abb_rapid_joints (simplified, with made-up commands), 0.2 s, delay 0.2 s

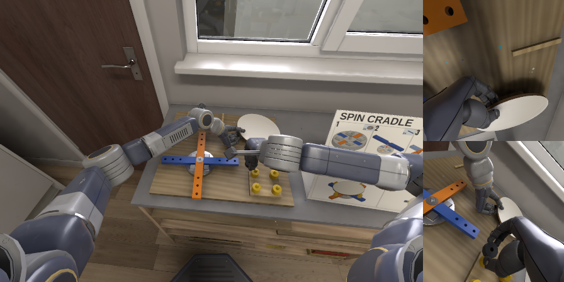R joints 47 80 -95 125 43 -85 79, 426 -131 122, 0 -1 -100, 100 0 0, 26, tips 16 26 124, 24 67 126, 6 67 125, -10 43 56, -22 42 51. L joints 8 63 -76 57 82 -48 148, 615 -130 72, 34 -93 -17, 6 -16 99, 0, tips 13 -41 124, 23 -55 124, 4 -56 125, -10 -43 56, -22 -42 51. Torso joints 607. Base. Head 0 50. Camera 112 0 604, 65 0 -76, 0 -100 0
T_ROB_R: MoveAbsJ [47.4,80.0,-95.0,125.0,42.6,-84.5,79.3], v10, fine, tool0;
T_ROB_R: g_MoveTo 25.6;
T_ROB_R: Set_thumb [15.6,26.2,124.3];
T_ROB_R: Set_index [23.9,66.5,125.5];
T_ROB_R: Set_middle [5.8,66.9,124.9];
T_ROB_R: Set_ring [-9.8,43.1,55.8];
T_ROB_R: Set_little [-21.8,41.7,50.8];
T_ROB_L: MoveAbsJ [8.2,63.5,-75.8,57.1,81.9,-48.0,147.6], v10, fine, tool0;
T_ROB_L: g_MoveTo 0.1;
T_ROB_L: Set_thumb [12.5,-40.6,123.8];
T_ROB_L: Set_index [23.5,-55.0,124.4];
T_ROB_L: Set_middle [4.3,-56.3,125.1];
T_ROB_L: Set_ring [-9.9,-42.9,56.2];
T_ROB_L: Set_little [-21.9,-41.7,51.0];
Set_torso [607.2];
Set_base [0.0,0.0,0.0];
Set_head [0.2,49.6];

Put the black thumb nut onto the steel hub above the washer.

T_ROB_R: g_MoveTo 10.5;
T_ROB_R: Set_thumb [16.6,35.3,122.3];
T_ROB_R: Set_index [23.1,61.0,124.3];
T_ROB_R: Set_middle [5.8,63.5,123.8];
T_ROB_R: Set_ring [-9.9,43.3,55.7];
T_ROB_R: Set_little [-21.4,41.3,51.6];
T_ROB_L: MoveAbsJ [-0.4,71.2,-78.5,48.6,79.7,-60.7,154.6], v200, fine, tool0;
T_ROB_L: g_MoveTo 0.0;
T_ROB_L: Set_thumb [12.8,-39.2,123.6];
T_ROB_L: Set_index [23.6,-56.1,123.9];
T_ROB_L: Set_middle [3.9,-56.7,124.6];
T_ROB_L: Set_ring [-10.0,-43.1,56.1];
T_ROB_L: Set_little [-21.5,-41.7,50.9];
